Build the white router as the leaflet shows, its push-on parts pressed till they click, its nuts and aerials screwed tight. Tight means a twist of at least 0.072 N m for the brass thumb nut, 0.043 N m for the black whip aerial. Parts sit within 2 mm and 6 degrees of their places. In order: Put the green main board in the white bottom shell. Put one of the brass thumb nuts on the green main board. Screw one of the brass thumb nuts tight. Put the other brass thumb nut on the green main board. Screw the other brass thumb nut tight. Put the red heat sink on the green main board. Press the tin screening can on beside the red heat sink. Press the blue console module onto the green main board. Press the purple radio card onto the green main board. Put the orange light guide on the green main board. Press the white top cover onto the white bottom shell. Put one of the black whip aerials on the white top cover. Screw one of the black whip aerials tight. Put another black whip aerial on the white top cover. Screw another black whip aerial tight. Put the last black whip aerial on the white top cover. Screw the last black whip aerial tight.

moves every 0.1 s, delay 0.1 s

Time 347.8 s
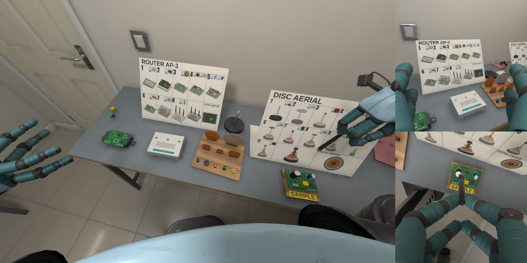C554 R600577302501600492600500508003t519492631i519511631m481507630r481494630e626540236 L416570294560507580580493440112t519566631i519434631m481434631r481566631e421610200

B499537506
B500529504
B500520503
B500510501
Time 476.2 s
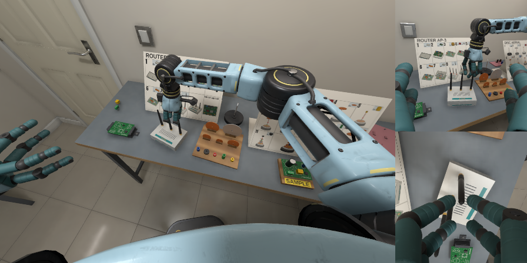C554 R476615348492600499507499400012t518486631i519515631m481514631r481486631e548553313 L416570293560507580580493440112t519566631i519434631m481434631r481566631e421609199

R506500488500421500500
R508500489500421500500
R509499491500422500500
R511499493500422500500
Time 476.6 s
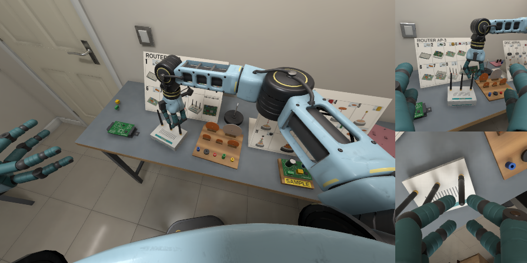C554 R478615345495600493579499439012t518486631i519515631m481514631r481486631e548554313 L416570293560507580580493440112t519566631i519434631m481434631r481566631e421609199

R512499496500422500500
R513500498500422501500
R513500500500421500500
R512500502500421500500
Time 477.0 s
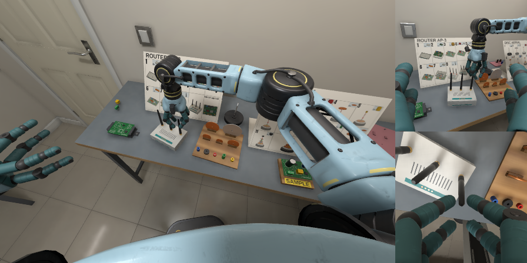C554 R482615344502600492599500517012t518486631i519515631m481514631r481486631e548554313 L416570293560507580580493440112t519566631i519434631m481434631r481566631e421609199

R511499504500421500500
R509499506500422500500
R508499508500422500500
R506499510500422500500
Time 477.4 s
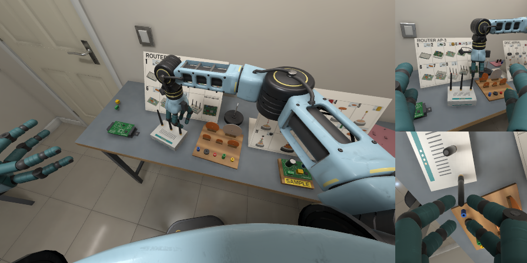C554 R485615346507600496553500585012t518486631i519515631m481514631r481486631e548553313 L416570293560507580580493440112t519566631i519434631m481434631r481566631e421609199

R504499511500422500500
R502499511500422500500
R499499510500421500500
R497499509500425500500
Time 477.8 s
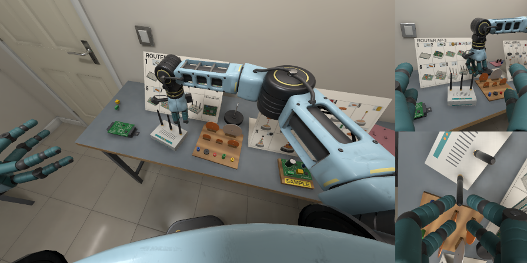C554 R485615350508600502473500596012t518486631i519515631m481514631r481486631e549552313 L416570293560507580580493440112t519566631i519434631m481434631r481566631e421609199

R498499506500445500500
R499500503500467500500t500505500i500495500m500495500r500505500
R500500501
Rt500505500r500505500
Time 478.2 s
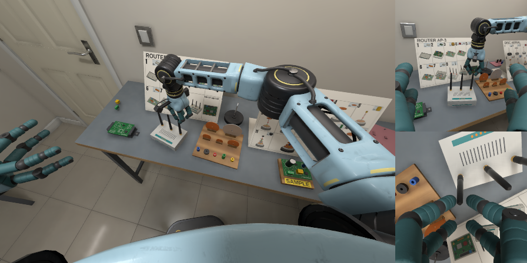C554 R484615352506600506431500572007t518489631i519512631m481512631r481489631e549552313 L416570293560507580580493440112t519566631i519434631m481434631r481566631e421609199

Rt501500500i500495500m500495500r500505500
Ri500495500m500495500r500505500
Ri500500499m500495500r500505500
Rt500504499i500497499m500498499r500502499
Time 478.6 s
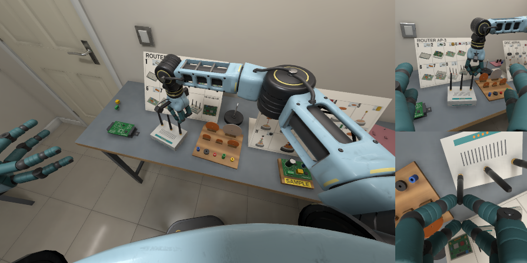C554 R484615352506600506430500572005t519488632i519509631m481507631r481493632e548552313 L416570293560507580580493440112t519566631i519434631m481434631r481566631e421609199

Rt500506498i500495498m500496498r500504498
R502499498501504500500
R503499496501524500500i500494498r500504498
R505499493500546500500
R505500490500565500500
